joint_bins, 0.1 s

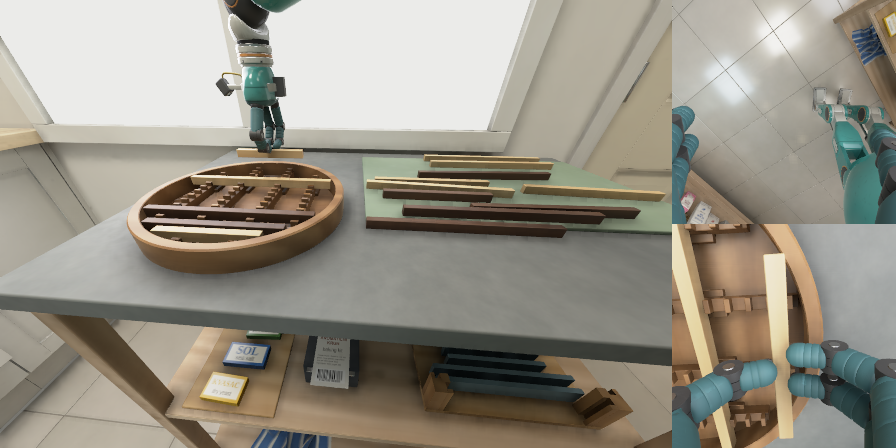R joints 99 52 -102 54 -67 75 -111, 606 -314 69, 0 -1 -100, 63 -78 1, 6, tips 0 -13 130, 12 10 131, -12 10 131. L joints 61 101 -18 110 -64 114 -52, 321 403 312, 0 -1 -100, 0 -100 1, 126, tips 0 75 145, 12 -74 147, -12 -74 147. Torso joints 479. Base. Head -46 33. Camera 170 -64 194, 59 -61 -54, -72 -70 0

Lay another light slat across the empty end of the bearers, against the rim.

123 123 132 113 135 133 118 1 128 128 128 128 128 128 128 128 128 128 127 128 128 128 128 128 255 128 128 128 128 128 128 128 128 128 128 128 128 128 128 128
